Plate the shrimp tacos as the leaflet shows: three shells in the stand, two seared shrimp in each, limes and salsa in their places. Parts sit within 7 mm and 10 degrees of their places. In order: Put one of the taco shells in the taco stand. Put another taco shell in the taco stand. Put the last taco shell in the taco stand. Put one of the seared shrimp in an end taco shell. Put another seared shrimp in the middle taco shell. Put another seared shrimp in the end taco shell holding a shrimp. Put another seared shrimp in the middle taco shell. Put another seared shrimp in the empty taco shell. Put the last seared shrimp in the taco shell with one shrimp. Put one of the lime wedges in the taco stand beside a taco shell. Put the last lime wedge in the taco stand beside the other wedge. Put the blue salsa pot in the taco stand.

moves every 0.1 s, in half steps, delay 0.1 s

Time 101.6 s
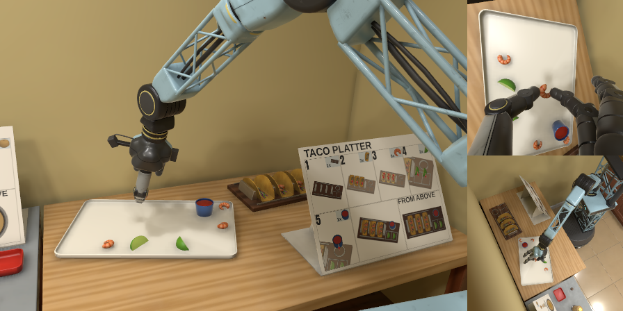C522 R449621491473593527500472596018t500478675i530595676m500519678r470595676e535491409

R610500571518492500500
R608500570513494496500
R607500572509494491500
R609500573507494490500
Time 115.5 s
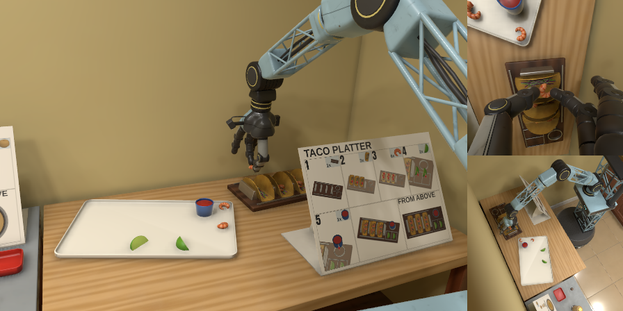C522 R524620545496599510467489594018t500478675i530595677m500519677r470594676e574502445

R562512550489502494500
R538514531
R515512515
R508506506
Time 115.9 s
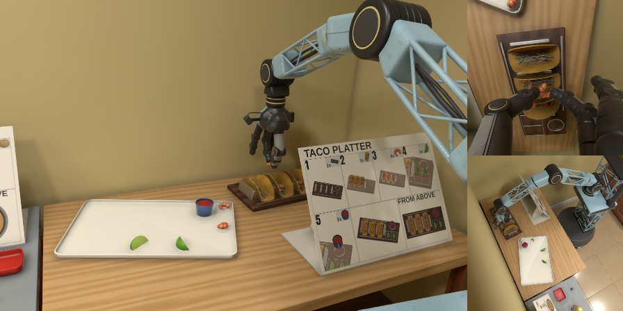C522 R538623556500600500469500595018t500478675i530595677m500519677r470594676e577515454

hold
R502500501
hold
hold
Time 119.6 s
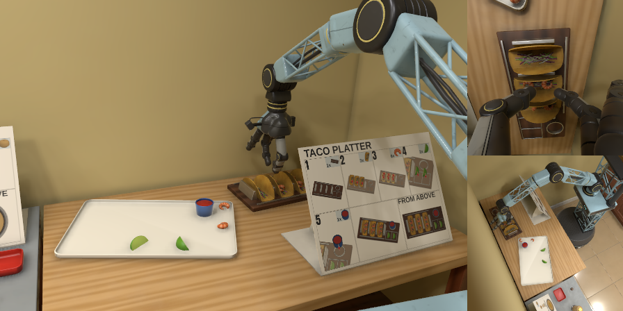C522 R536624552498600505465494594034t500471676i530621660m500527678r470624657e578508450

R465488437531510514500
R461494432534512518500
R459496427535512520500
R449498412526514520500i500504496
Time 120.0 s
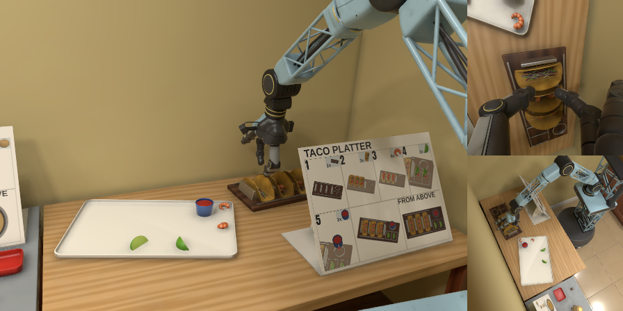C522 R529622540489596527474471592035t500470676i530622660m500528678r470625657e577489435

R437500397512518520500
R429500391498520517500
R429502393485520508500
R432504401468518497500
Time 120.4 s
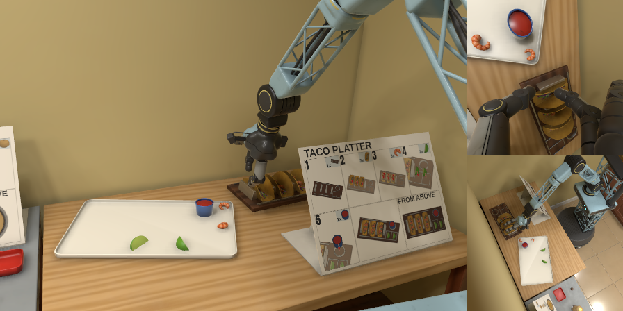C522 R517621520481590539490459590035t500470676i530622659m500528678r470625657e570478421

R435508409454518485500
R437518418448516478500
R441528422449514476500
R457534444465510481500
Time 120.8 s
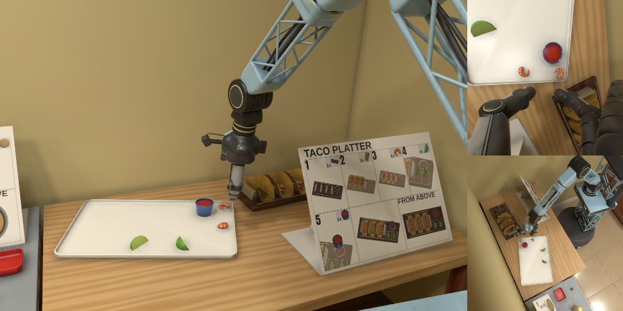C522 R504623501491598516500484599035t500470676i530622659m500528678r470625657e560480417

R477530470483504489500
R494522490493500496500
R497512494
R498506499
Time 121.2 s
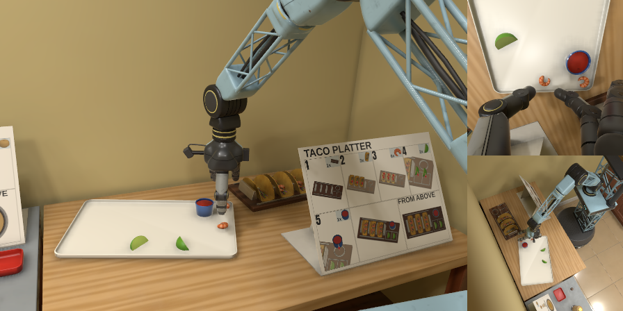C522 R499629493500600501504499600035t500470676i530622660m500528678r470625657e552487420

hold
hold
R500512500500498500500
R500524500500496500500
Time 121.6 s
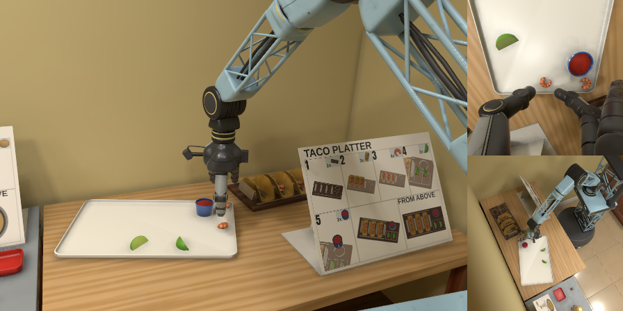C522 R498630492500600500504500600035t500470676i530622660m500528678r470625657e552487420

R500544500498494499500
R500552500498492499500
R500550500
R500536500
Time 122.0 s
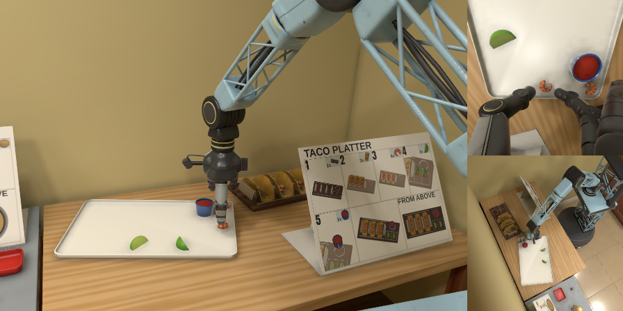C522 R498639492500600499499501600035t500470676i530622660m500528678r470625657e549493425

R500524500
R501518498
hold
R500504500m500500501
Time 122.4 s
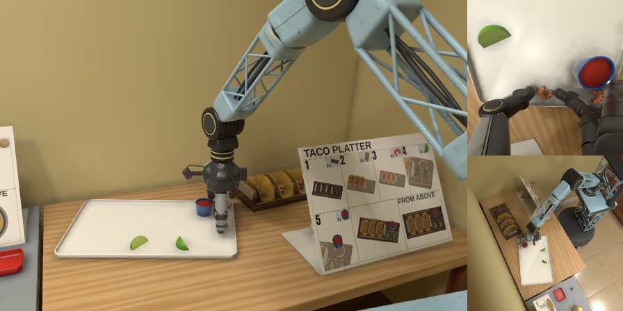C522 R498643492500600499499501600035t500470676i530622660m500528677r470625657e549495426

hold
Rt500503501i500503497m500498501
Rt500507500m500495500
Rt500510500m500492500
Rt500502500m500499500
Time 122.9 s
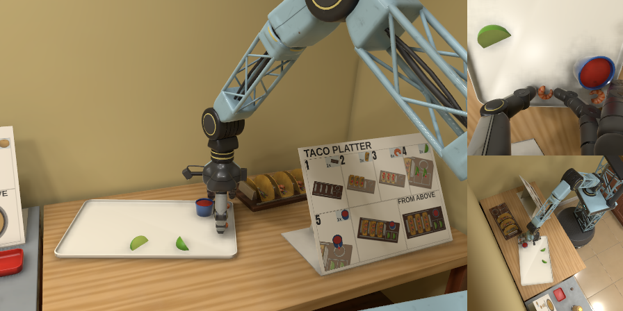C522 R498643492500600499499501600027t500474676i530621660m500523678r470625657e549495426

Rt500504499i500502498m500495499r500497503
Rt500505498i500498501m500493498r500493506
Rt500506498i500495504m500492498r500493506
Rt500505499i500495504r500492506
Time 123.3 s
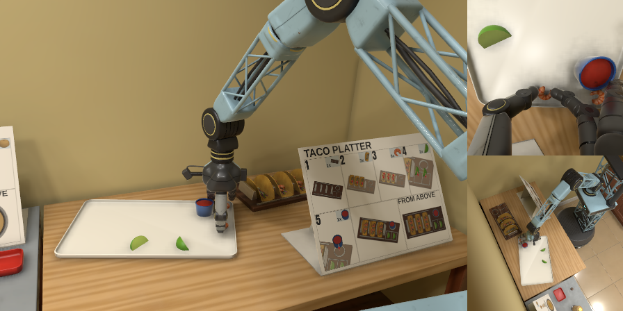C522 R498644492500600499499501600020t500476675i530618663m500519677r470621660e549495426

Rm500496499r500492506
Rt500504499i500497502m500496499r500492506
Rt500505499i500496502m500494499r500492505
Ri500496503m500494498r500492505
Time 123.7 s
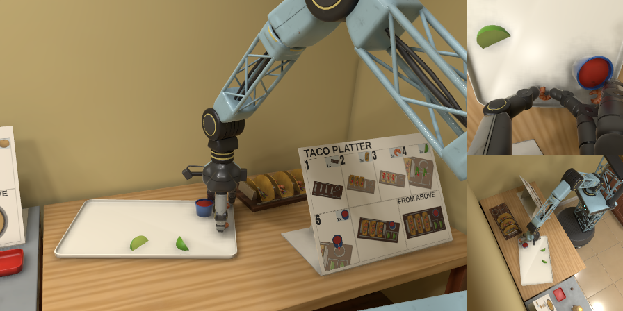C522 R498643493500600500499500600018t500477675i530613667m500518677r470610668e549494426

Ri500496503r500492505
R502506496498498499500t500505499i500497502m500493498r500492505
Ri500497502r500492504
R501504498
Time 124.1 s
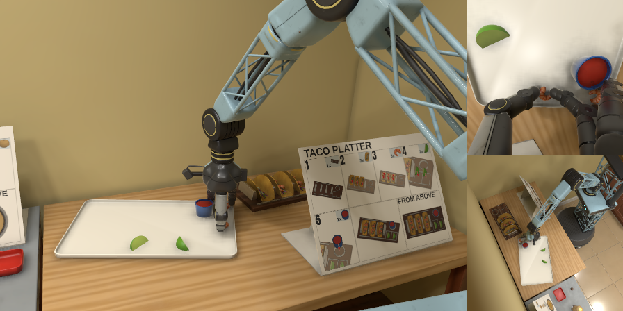C522 R498643493500600501499499600017t500478675i530611668m500519677r470604672e549494425

Ri500497502m500492497
R501500498r500493503
R501498498
R501488498r500493504
R501472498
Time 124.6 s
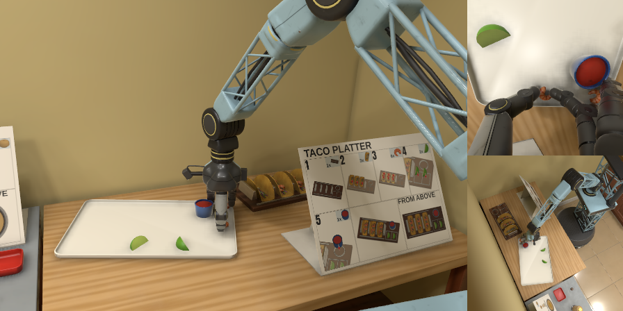C522 R498643493500600501498499600017t500478675i530609670m500518677r470600673e549494425

R494456503500500500500t500504499m500494498r500496502
R480444512504500502500t500502500i500501499m500496499r500502499
R469438529513498509500i500504497m500497499r500508496
R468434553528492519500r500511494
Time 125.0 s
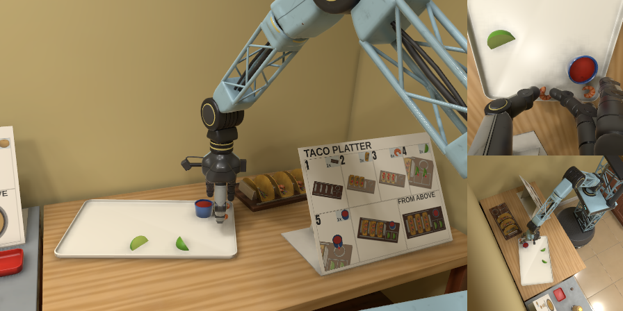C522 R497636493500600501498499600017t500478676i530607671m500519678r470595676e550491423

R487438577539488525500i500503498r500510494
R517452597541486521500m500495498
R546470607534488513500t500503499i500499500m500494498r500502499
R567486609521488504500m500493498r500498501
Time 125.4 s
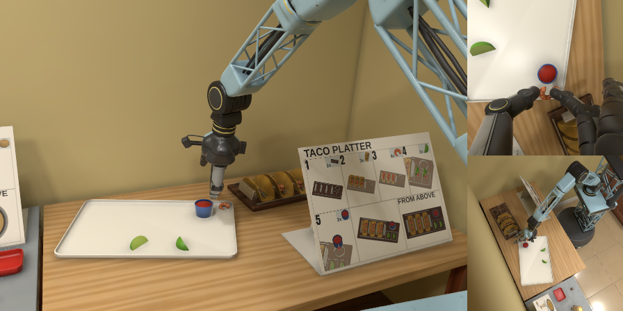C522 R494623511484595525492473596018t500478676i530611668m500519678r470607670e558484420

R574492604504488493500t500504498i500497502m500493497r500495503
R576498596484488483500t500505498i500492504m500492497r500493504e543550577
R568502590473488479500i500492505r500492504e530572586
R559504581468490479500i500492504m500491497r500493504e516586585
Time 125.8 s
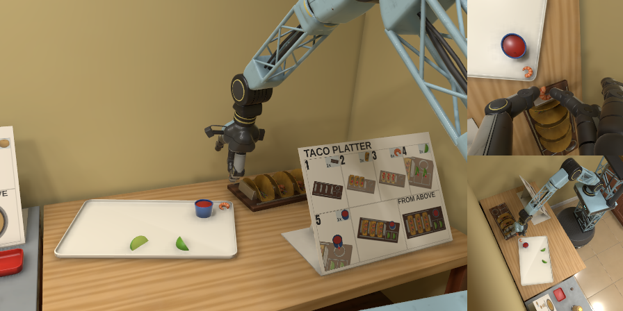C522 R507621528487596525483473595017t500478675i530608670m500519678r470603672e565489430

R549506571469492482500i500492504r500495503
R539506559473494486500
R531510545482496491500
R520512531
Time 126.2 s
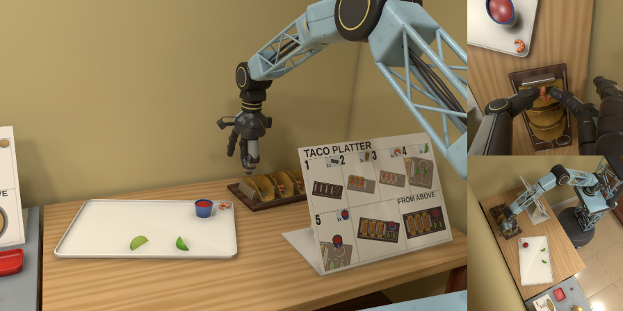C522 R518623544499600502475498597017t500479675i530597675m500519678r470596676e567510448

R508508515498500499500t500504499i500498501m500492497r500499500
R503504508t500502500i500502499m500495498r500502499
R503502504i500507497r500507496
R502502501i500510495r500510495
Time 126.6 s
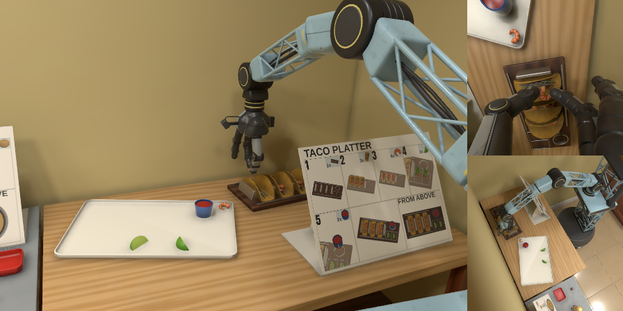C522 R520624547500600500475500597017t500478676i530596676m500519678r470596676e567513450

Ri500510495r500510494
Ri500507496r500507496
Ri500505497r500505497
hold
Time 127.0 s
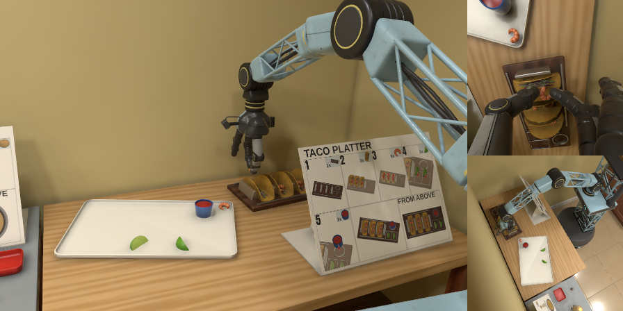C522 R521624547500600500475500597017t500478676i530608670m500519678r470608669e567513450

hold
R501508498500494500500
R503522499500486500500
R505540498498484499500
R504554500498488499500
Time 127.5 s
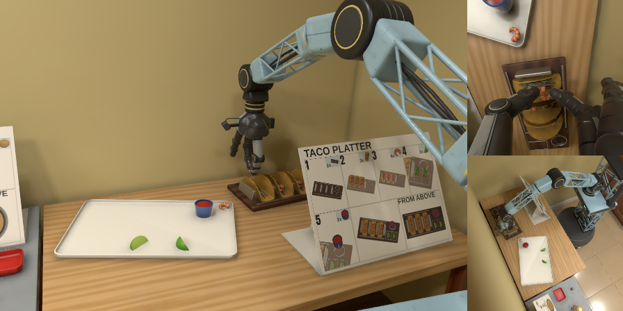C522 R521626547500600500471500596017t500478676i530609669m500519678r470609669e567514450

R503552499500492500500
R502538501
R502524501
R502518501m500496498r500501499
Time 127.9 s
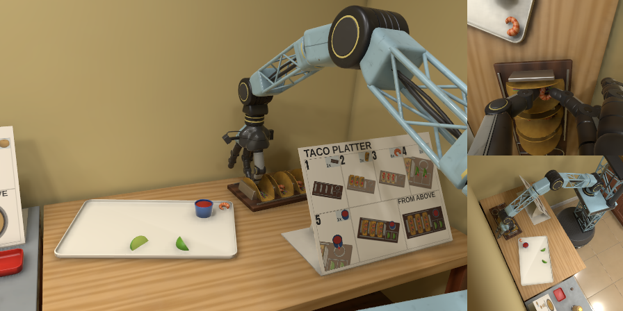C522 R521636547500600500464500593017t500478676i530609669m500519678r470609669e567519453

R501512498t500501500m500498500
Rt500499500m500501500r500499500
Rr500500501
R500500500t500499500m500501500
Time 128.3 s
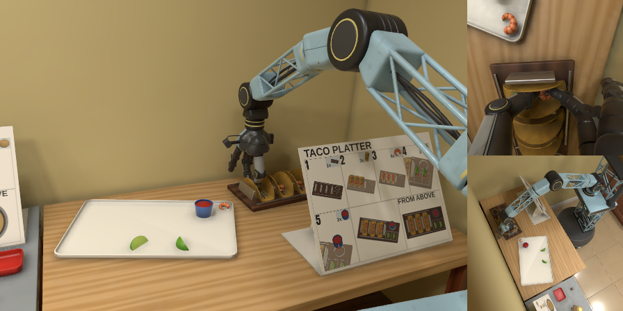C522 R521638547500600500465500593018t500478676i530609669m500519678r470609668e567519453

Rt500498500m500501500
Rt500498500m500502500r500499500
Rt500498500r500499500
hold
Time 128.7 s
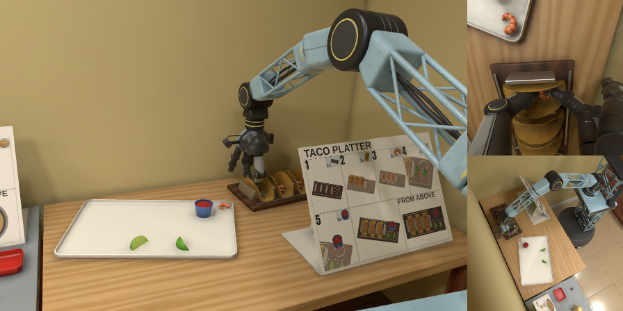C522 R521638547500600500465500594021t500476676i530609669m500520678r470609669e567519453

Ri500501499r500501499
Rr500501499
hold
hold
R500482500
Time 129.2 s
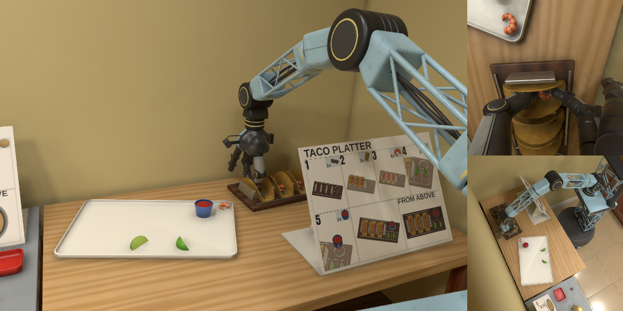C522 R521638547500600500465500594023t500475676i530610668m500522678r470610668e567519453

R500462500t500499500m500501500
R497436496502496501500t500495500i500504497m500505500r500504497
R496426491505488503500i500509494m500506500r500509493
R490438481513466505500i500511492r500511492
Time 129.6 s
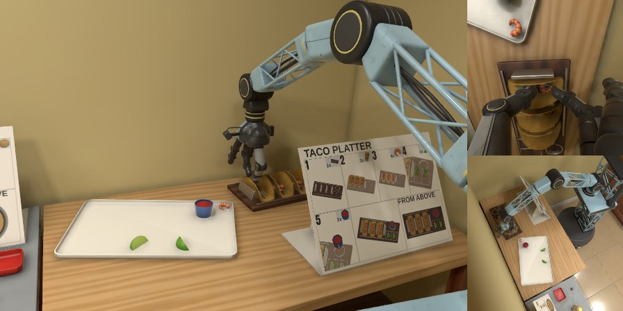C522 R521630547500600501463499593028t500473676i530612667m500524678r470612667e568516451

R485460472524444506500i500509493r500509493
R479480467530428507500i500505496r500507495
R479488467533422506500i500504496
R481494467533420501500i500503497r500502498
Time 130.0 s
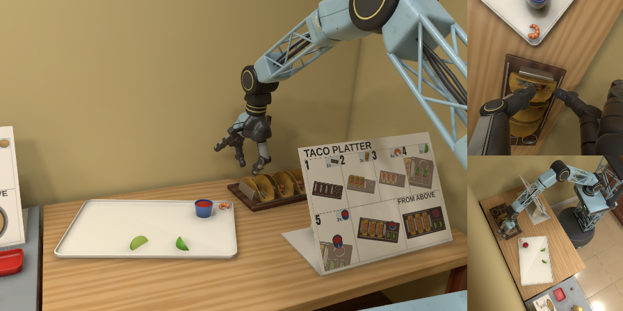C522 R517622542492598516430483570034t500470676i530622659m500528678r470624658e573500444

R480496465532420499500
R478496464526420493500r500501499
R479498467519418490500r500505496
R477500470515416485500r500505496
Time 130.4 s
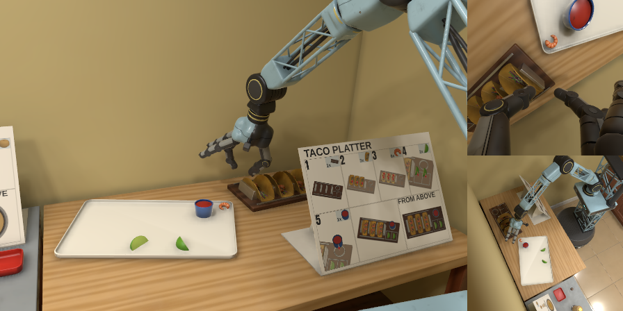C522 R513621535482594529404476517034t500470676i530624657m500528678r470621660e581491438

R477502470511416483500r500502498
R476502467507416481500
R476504467503418481500
R475504471495418479500r500502498e537546542
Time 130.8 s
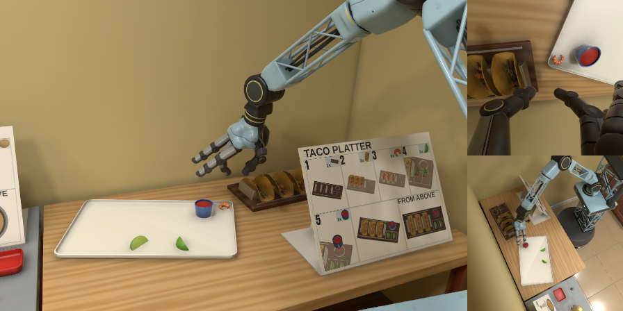C522 R508621528477594524410489458034t500470676i530624657m500528678r470623659e589492441

R474506473487418477500r500503497
R476508476481420476500
R477512475478422477500
R474516475474424480500
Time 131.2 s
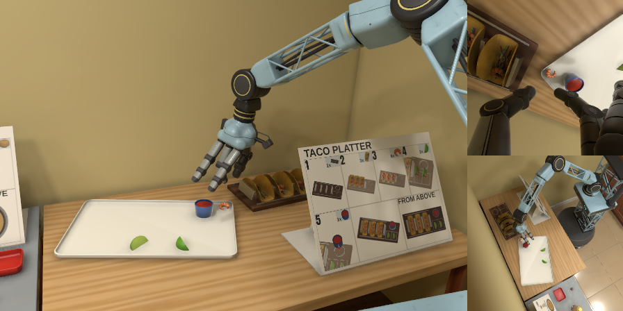C522 R503623522486599502451495413034t500470676i530624657m500528678r470622659e593506452

R478522477473432483500
R483528484480452487500
R490526488489474492500
R495518493496490495500
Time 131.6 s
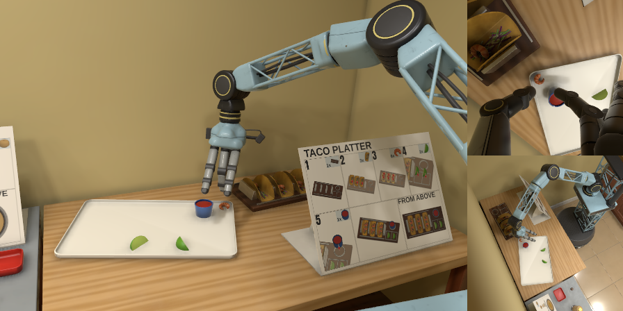C522 R500628518497599486485486402034t500470676i530624657m500528678r470622659e586519458

R499510497496496498500
hold
R500502500
R498500499500500500500
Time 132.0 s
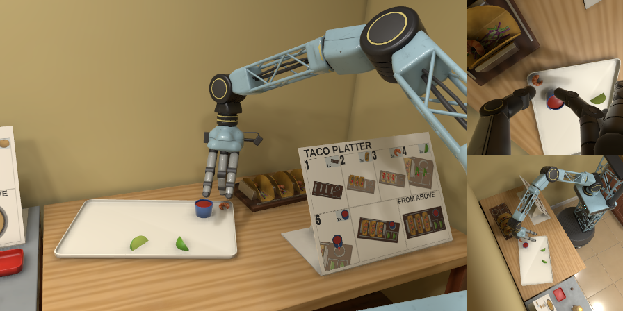C522 R499629518498599484486484402034t500470676i530624657m500528678r470622659e585521459

hold
R500500500
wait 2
R500514500
R498530499
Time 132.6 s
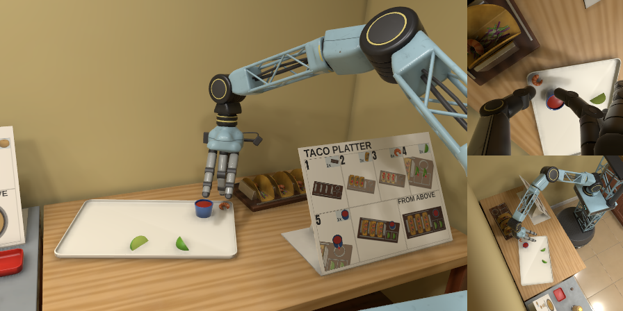C522 R499629517498599484487484402034t500470676i530624657m500528678r470622659e584521459

R496546500
R496550500
R498542499
R501528498
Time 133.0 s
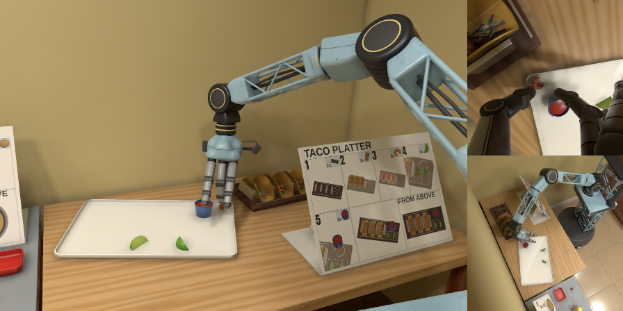C522 R499637518498599484487484402034t500470676i530624657m500528678r470622659e583525460

R497512492
R495504484
R491504479t500499500
R489502478
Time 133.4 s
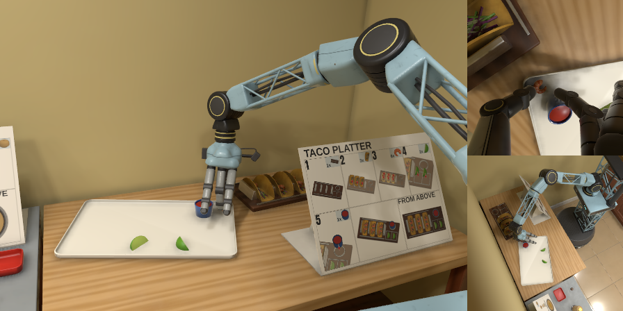C522 R498641516498599484486484402034t500470676i530624657m500528678r470622659e583526461

R490502477
R492500480
R499488493504502500500
R502474505510506498500
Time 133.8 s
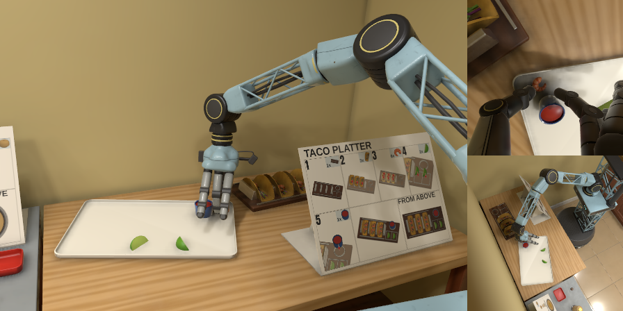C522 R496641511498599485486485402035t500470676i530624657m500528678r470622659e582523459

R505472512517510498500
R505482512521512495500
R504494509518510496500
R502496505
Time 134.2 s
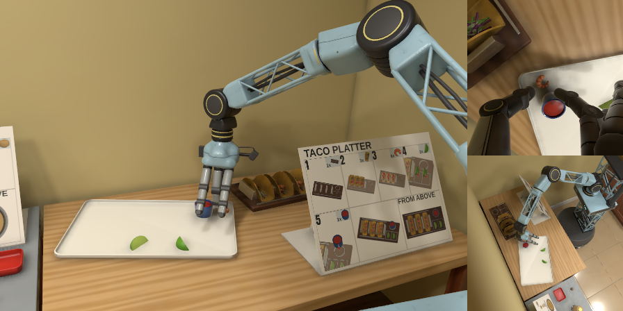C522 R497637513499600495480495402035t500470676i530624657m500528678r470622659e582517456

R501498503504502500500
hold
R500500500
hold
